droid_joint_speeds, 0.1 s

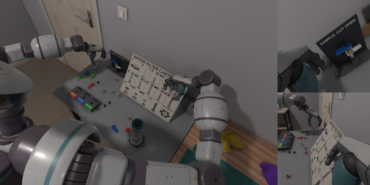R joints 47 62 -16 92 106 -84 -23, 614 -420 244, -33 33 -88, 71 71 0, 39, tips 22 17 145, 22 98 146, 9 54 93. L joints 89 43 -83 90 52 -49 35, 840 166 120, 5 1 -100, -94 35 -4, 74, tips 21 -11 153, 34 -105 155, 9 -105 155. Torso joints 501. Base. Camera -24 -402 1063, 57 15 -81, 31 -95 4

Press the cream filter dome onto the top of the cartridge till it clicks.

[0.00, 0.00, 0.00, 0.00, 0.00, 0.00, 0.00, 0.67, 0.000, 0.000, 0.000, 0.000, 0.000, 0.000, 0.000, 0.000, 0.000, -0.02, -0.23, 0.11, -0.49, -0.11, -0.10, 0.47, 0.38, 0.000, 0.000, 0.000, 0.000, 0.000, 0.000, 0.000, 0.000, 0.000, -0.002, 0.000, 0.000, 0.00]
